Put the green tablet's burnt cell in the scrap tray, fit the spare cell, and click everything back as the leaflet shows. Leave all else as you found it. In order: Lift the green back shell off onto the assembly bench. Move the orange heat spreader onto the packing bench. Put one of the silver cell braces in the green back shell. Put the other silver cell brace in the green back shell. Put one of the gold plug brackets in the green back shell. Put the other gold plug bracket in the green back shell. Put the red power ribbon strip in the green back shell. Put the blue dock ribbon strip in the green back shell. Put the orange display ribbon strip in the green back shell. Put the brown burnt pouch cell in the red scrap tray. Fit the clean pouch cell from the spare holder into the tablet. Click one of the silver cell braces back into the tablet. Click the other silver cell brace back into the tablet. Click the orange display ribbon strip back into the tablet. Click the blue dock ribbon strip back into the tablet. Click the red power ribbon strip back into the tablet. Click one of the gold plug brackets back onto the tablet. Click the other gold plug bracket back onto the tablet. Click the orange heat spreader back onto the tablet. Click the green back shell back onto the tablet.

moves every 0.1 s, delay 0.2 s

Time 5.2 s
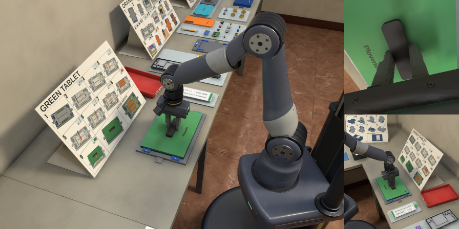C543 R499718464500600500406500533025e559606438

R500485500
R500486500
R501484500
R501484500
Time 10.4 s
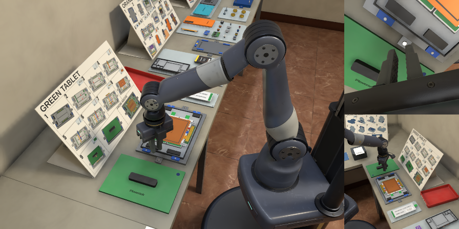C543 R485710432500600499587500550015e555606426

R516499539501530500500
R517500539500530500500
R516500537500529500500
R515500534501526500500
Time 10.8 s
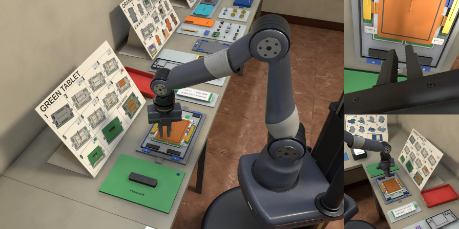C543 R493710451500600499600500501015e561605432

R512501527501521499500
R509501519500515499500
R504501510500508500500
hold
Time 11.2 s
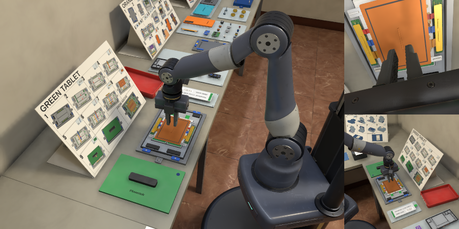C543 R498711462500600500596500471015e562605435

hold
hold
R500509499
R500519497
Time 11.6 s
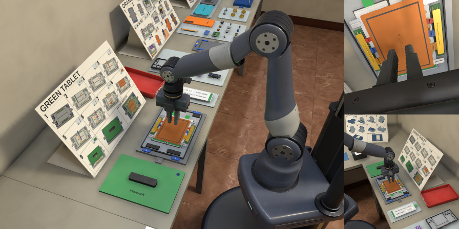C543 R499711464500600500594500467015e562605436

R500519498
R500514499
R500508500
R500505500
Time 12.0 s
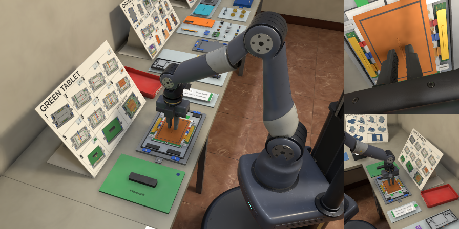C543 R499718463500600500594500467015e559606437

hold
hold
R500501500500500500485
hold
hold
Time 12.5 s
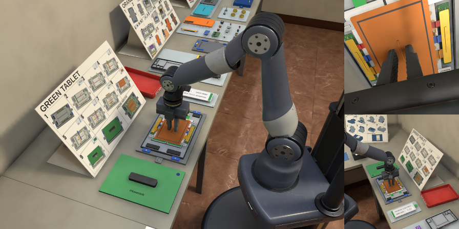C543 R498719463500600500594500467015e558606438

hold
R500500500
R500496500
R500491500
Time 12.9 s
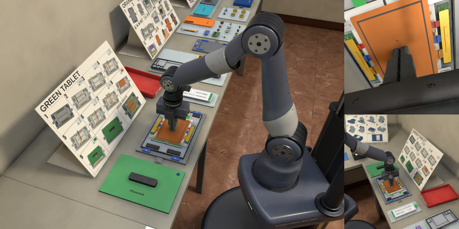C543 R498719463500600500594500467002e558606438

R500486500
R500486500
R501491500
R501496500
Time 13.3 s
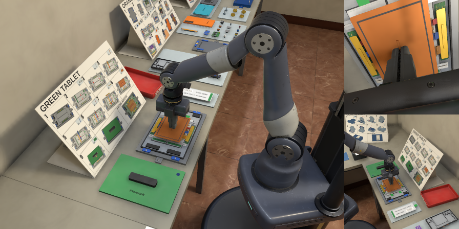C543 R498715463500600500594500467002e560606437

hold
hold
R495496490
R489493479
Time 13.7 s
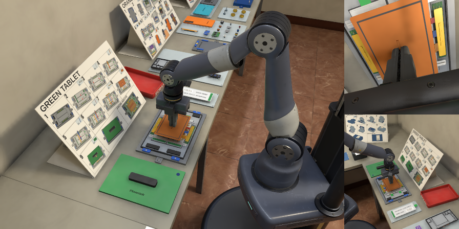C543 R499714463500600500594500467002e561605436

R482491466
R477493457
R475496452500500500500
R475498452
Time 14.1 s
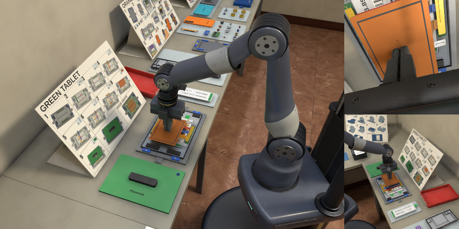C543 R491711449500600500594500467002e559605432

R475499452
R474500451
R474500451
R474500452
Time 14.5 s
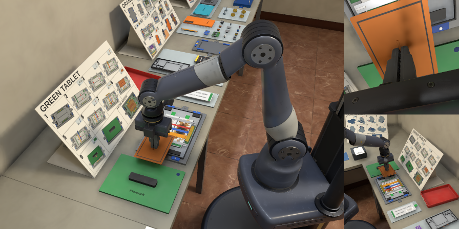C543 R480710428500600501594500467002e552608425

R475500451
R475500452
R475500453
R475500453
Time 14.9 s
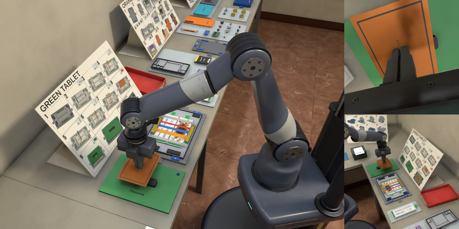C543 R469710406500600500594500467002e543612417

R475500453
R475502453
R477510456
R481517462
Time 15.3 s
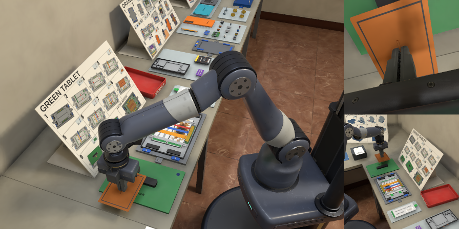C543 R460710388500600500594500467002e536618410

R485518472
R490516482
R496515492
R499514498
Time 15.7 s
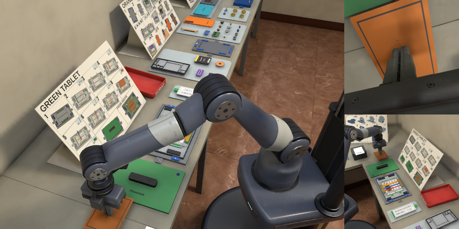C543 R452717372500600500594500467002e526629401

R501511501
R501507501
R501505501
R501504501
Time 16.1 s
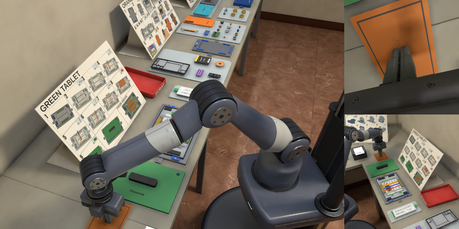C543 R451723371500600500594500467002e524632399

hold
hold
R501501501
R501499501500500500510
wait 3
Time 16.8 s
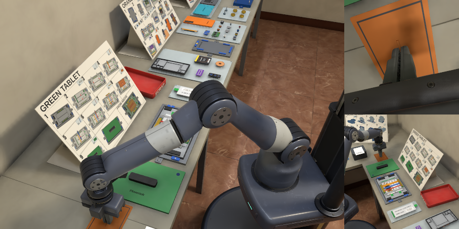C543 R451724371500600500594500467006e524632399

R500498501
R500492501
R502486502500500500513
R507482507
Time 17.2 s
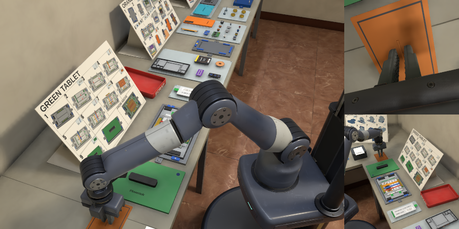C543 R451722371500600500594500467012e524632399

R512480515
R521478527
R529478536
R533485541
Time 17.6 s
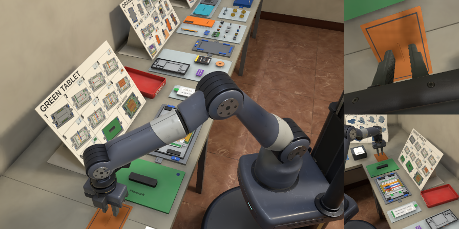C543 R455715376500600500594500467025e528627402

R535493544
R535498543
R536499545
R535499544
